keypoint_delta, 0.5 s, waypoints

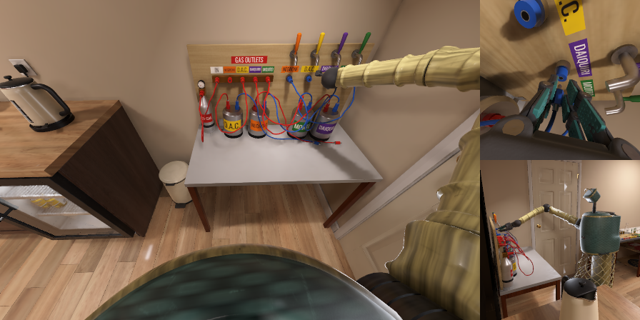R 507 339 940, 44 34 83, 59 -81 2, 19. Base. Camera 687, 0 72 69, 100 0 0

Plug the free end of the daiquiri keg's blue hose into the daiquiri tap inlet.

R497502518511483500488514499 B500500500
